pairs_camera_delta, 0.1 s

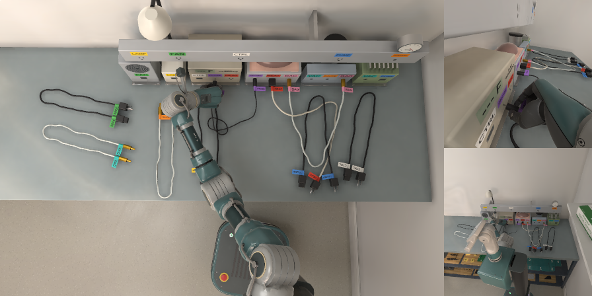R -28 -229 1276, 12 -40 91, 99 5 -11, 3, tips 20 33 124, 16 58 125, 7 45 62, -10 43 56, -22 42 51. Base. Camera 2125, 0 -13 -99

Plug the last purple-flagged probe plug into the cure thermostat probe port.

position x=+1 y=-1 z=+0 rotation rx=+0.0 ry=-0.1 rz=-0.7 grip=-3 thumb thumb_x=-1 thumb_y=+14 thumb_z=-4 index index_x=+3 index_y=-15 index_z=-6 middle middle_x=+0 middle_y=+0 middle_z=+0 ring ring_x=+0 ring_y=+0 ring_z=+0 little little_x=+0 little_y=+0 little_z=+0 | base forward=+0 left=+0 turn_left=+0.0
